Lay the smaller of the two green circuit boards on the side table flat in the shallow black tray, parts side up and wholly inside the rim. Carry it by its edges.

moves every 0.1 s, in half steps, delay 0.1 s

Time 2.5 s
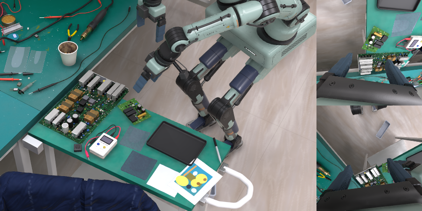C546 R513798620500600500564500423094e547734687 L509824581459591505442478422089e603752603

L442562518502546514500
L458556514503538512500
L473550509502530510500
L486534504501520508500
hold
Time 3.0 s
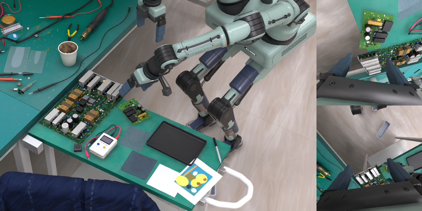C546 R513798620500600500564500423094e547734687 L499835584454587519425473440089e595769600

L498508501
hold
hold
hold
L499506498
L497512497
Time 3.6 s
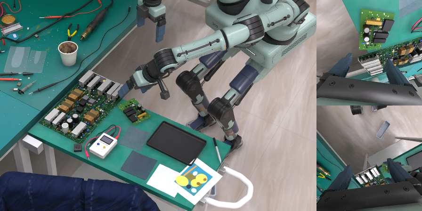C546 R513798620500600500564500423094e547734687 L499837584453586520423472443089e594772599

L494524496501500497500
L493530494
L493538494
L492542492
L492542492
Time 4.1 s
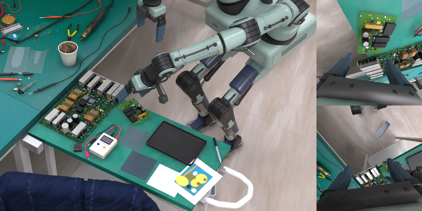C546 R513798620500600500564500423094e547734687 L498842583454587520423473442089e592776600

L491542493
L491538495
L493534494
L494526496
L497518497
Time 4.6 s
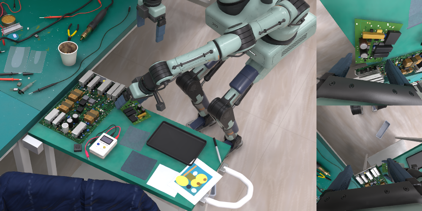C546 R513798620500600500564500423094e547734687 L496850582454587521423473442089e589783601

hold
hold
hold
L499502498500500500479
hold
hold
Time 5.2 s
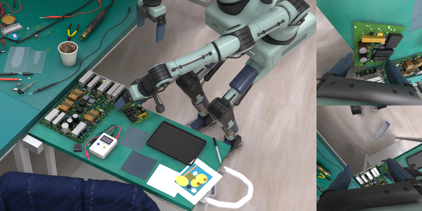C546 R513798620500600500564500423094e547734687 L496851581454587520423473442075e588785602

hold
hold
L500502500500500500495
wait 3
L500500500500494500500
L499498498500486500500
L500496496500476500500
L501496493500468500500
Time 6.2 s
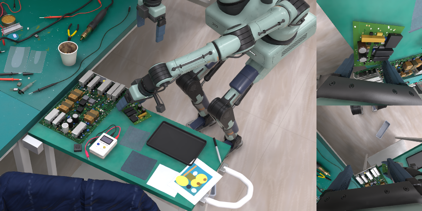C546 R513798620500600500564500423094e547734687 L496851581454587519425473440073e589784602

L502496488500462500500
L503496486500458500500
L503498488500458500500
L503500488500460500500
L502502490500466500500
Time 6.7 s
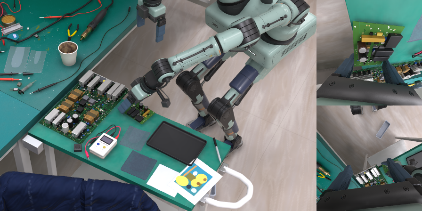C546 R513798620500600500564500423094e547734687 L496851579450587506444473422073e591776601

L501504493500474500500
L500502496500484500500
hold
hold
hold
